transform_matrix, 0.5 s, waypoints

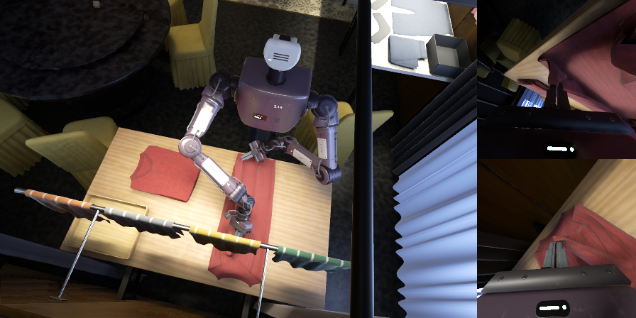R 636 -14 916, 79 1 -61, -43 -70 -57, 2. L 161 -78 860, 30 -71 -63, 74 59 -32, 3. Base. Camera 881 -11 2265, -45 -6 -89, -22 98 4
right matrix: 0.433 -0.431 0.792 0.636 -0.711 -0.703 0.006 -0.014 0.554 -0.566 -0.611 0.916; gripper: 0.002
left matrix: -0.604 0.739 0.299 0.161 0.374 0.594 -0.713 -0.078 -0.704 -0.318 -0.635 0.860; gripper: 0.003
base: 0.000 0.000 0.000

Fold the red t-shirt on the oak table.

right matrix: 0.459 -0.384 0.801 0.632 -0.647 -0.762 0.006 -0.007 0.609 -0.521 -0.598 0.902; gripper: 0.000
left matrix: -0.605 0.739 0.298 0.159 0.362 0.588 -0.723 -0.067 -0.710 -0.329 -0.623 0.857; gripper: 0.005
